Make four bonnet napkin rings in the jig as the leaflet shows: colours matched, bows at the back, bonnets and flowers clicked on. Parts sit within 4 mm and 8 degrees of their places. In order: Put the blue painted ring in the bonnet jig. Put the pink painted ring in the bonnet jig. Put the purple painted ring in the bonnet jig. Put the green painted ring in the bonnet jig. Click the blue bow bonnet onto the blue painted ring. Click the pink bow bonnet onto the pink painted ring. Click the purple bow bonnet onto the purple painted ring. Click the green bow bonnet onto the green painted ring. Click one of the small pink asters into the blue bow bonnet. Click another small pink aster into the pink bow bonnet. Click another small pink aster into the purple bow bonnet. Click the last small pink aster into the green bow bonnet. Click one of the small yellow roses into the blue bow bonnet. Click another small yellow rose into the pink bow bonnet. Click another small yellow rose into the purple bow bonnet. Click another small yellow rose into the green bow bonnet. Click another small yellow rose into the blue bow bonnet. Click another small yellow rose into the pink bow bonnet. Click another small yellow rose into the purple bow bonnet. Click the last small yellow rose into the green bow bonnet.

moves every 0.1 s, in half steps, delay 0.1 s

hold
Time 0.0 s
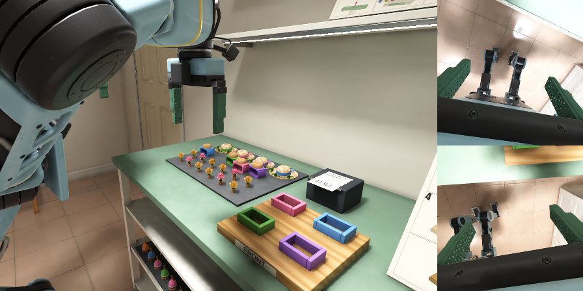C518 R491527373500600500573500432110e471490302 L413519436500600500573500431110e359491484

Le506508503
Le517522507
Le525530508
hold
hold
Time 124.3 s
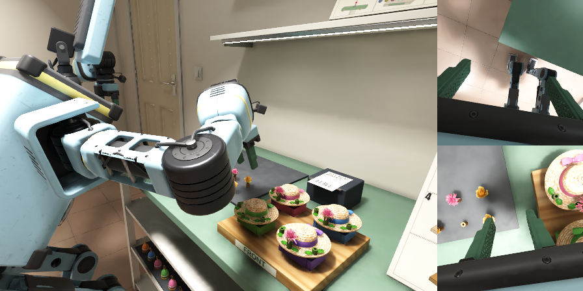C518 R523566425530593520561498420046e496536337 L389549515500600500573500431110e327520552

R479508610e544474594
R482518606e538482593
R484542593e530496582
R487560573
R491562543
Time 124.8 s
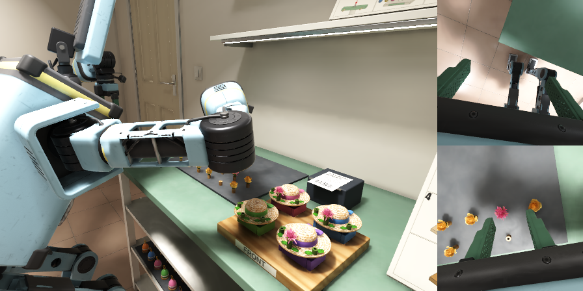C518 R518572452529594520560499420046e507531363 L389549515500600500573500431110e327520552

R495550517
R500528502
hold
R500500500
hold
R500502500
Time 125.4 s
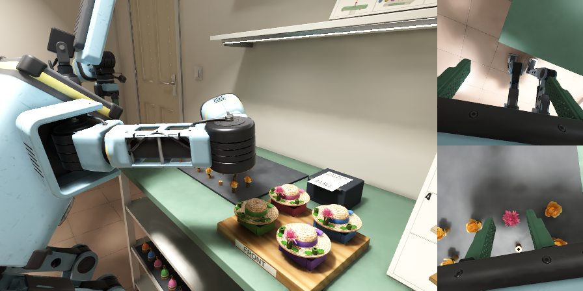C518 R517581456529593521561499420046e509534368 L389549515500600500573500431110e327520552

R500512500
R502524500502500500500
R500528502
R500526500
R500524500
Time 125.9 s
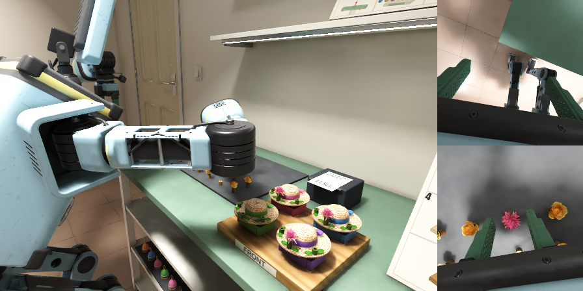C518 R518586457529593522561500420046e509536368 L389549515500600500573500431110e327520552

R500520500
R500510500
R500504500
hold
R500500500500498500460
R500500500500498500460
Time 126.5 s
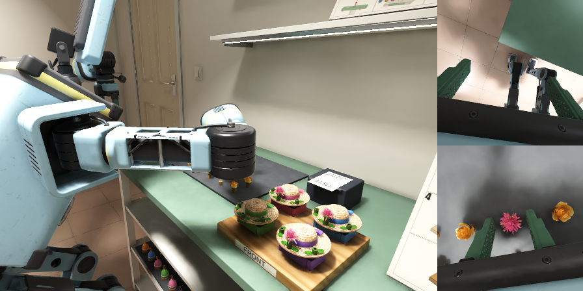C518 R518589457529593522561500420046e509538368 L389549515500600500573500431110e327520552

R500500500500500500460
R500500500500500500470
hold
hold
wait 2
R500482500
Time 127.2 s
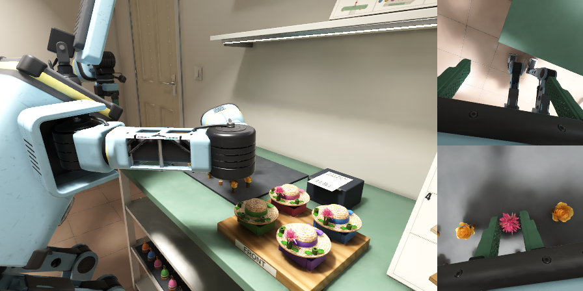C518 R518589457529593522561500421029e509538368 L389549515500600500573500431110e327520552

R500458498
R501432496e498472500
R502416488e496464489
R501412466
R501420443
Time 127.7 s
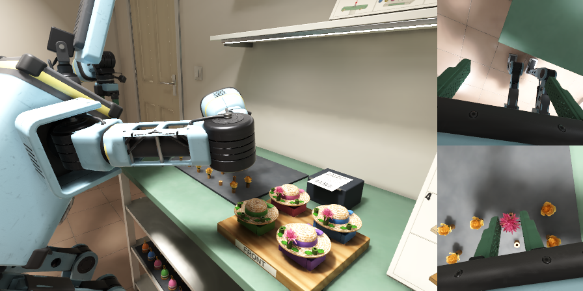C518 R518573455529593522561500421029e508533366 L389549515500600500573500431110e327520552

R500442421
R500464405
R500482397
R498494394
R498500392
